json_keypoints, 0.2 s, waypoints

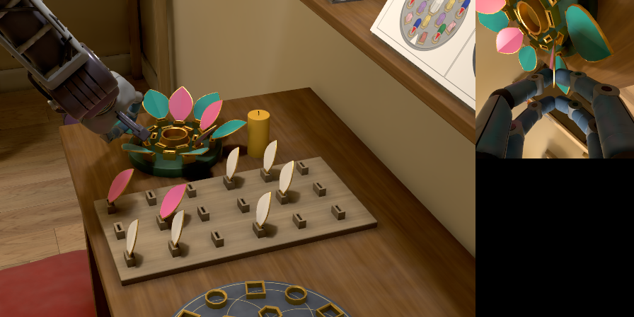R 669 -430 96, 72 -31 -62, -23 74 -64, 0, tips 19 -7 146, 18 7 146, -18 6 146, -18 -6 146. Base. Camera -420 -248 678, 80 -29 -52, -34 -94 0
{"arm": {"points": [582.4, -392.5, 169.7, 671.4, -437.0, 101.9, 666.8, -422.3, 89.2], "thumb": [18.9, -6.8, 146.3], "index": [18.4, 6.8, 146.0], "middle": [-18.4, 5.8, 145.8], "ring": [-18.4, -5.9, 145.7]}, "base": [0.0, 0.0, 0.000]}

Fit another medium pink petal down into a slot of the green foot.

{"arm": {"points": [582.4, -392.4, 162.7, 671.5, -437.2, 95.1, 666.8, -422.1, 82.0], "thumb": [18.9, -0.3, 143.4], "index": [18.4, -2.3, 142.3], "middle": [-18.4, -2.5, 142.2], "ring": [-18.4, 1.6, 142.1]}, "base": [0.0, 0.1, 0.000]}
